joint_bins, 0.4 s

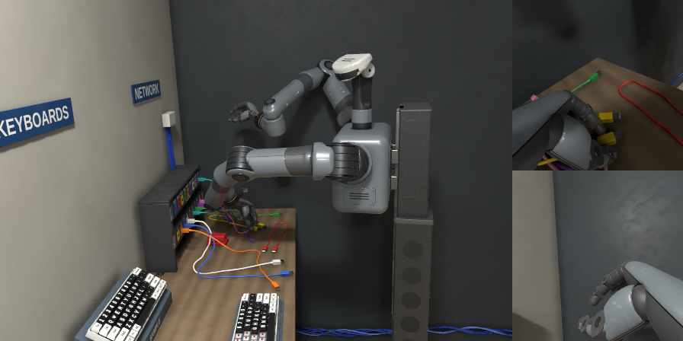R joints 140 69 -116 128 -144 104 -26, 563 -197 439, 94 -15 -31, 10 -75 66, 9, tips 26 28 124, 25 65 125, 6 44 75, -13 40 67. L joints 90 26 -113 68 -22 46 113, 482 -107 17, -28 7 -96, 6 100 5, 9, tips 25 -29 124, 25 -65 124, 6 -43 75, -13 -40 67. Torso joints 604. Base. Camera -73 1486 674, 30 -92 -25, -95 -30 -5

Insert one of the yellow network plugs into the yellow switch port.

128 128 128 128 128 128 128 25 128 128 128 128 128 128 128 128 128 128 128 128 127 128 128 127 128 128 127 24 128 128 128 128 129 128 128 128 128 128 128 128 128 128 128 128
